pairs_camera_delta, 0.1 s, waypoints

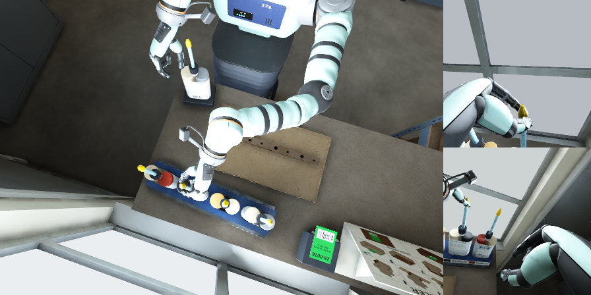R -116 -190 634, 18 42 89, -79 60 -12, 14, tips 13 20 105, 13 58 105, 5 36 62. L -98 97 669, -66 27 70, -19 -96 20, 6, tips 14 -27 104, 13 -53 105, 6 -38 52. Base. Camera 1061, 0 -21 -98

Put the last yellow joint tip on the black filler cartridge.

R: position x=-1 y=+0 z=+1 rotation rx=+0.1 ry=+0.2 rz=+0.3 grip=+1 thumb thumb_x=+0 thumb_y=+1 thumb_z=-1 index index_x=+1 index_y=+0 index_z=+0 middle middle_x=+0 middle_y=+1 middle_z=+0 | L: position x=+1 y=-1 z=-1 rotation rx=-0.2 ry=+0.5 rz=+0.6 grip=+4 thumb thumb_x=+0 thumb_y=+3 thumb_z=+0 index index_x=+0 index_y=-3 index_z=+0 middle middle_x=+0 middle_y=+0 middle_z=+1 | base forward=+0 left=+0 turn_left=+0.0
